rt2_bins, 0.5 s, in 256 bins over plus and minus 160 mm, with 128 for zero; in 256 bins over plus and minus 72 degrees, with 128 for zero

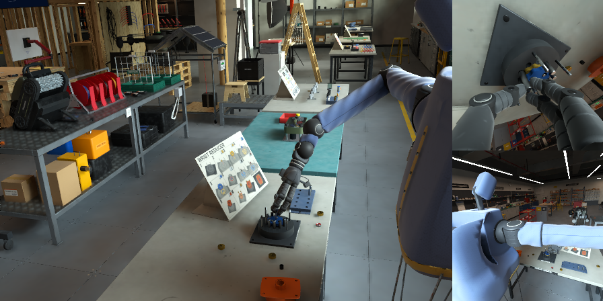R 592 -331 89, 32 56 -76, -44 80 41, 1, tips 0 -14 176, 15 12 179, -15 7 176. Base. Camera 282 1134 871, 31 -89 -33, -95 -31 -5

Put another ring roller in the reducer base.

0 129 129 124 128 128 128 255 128 128 128 128 128 128 128 128 128 128 128 128
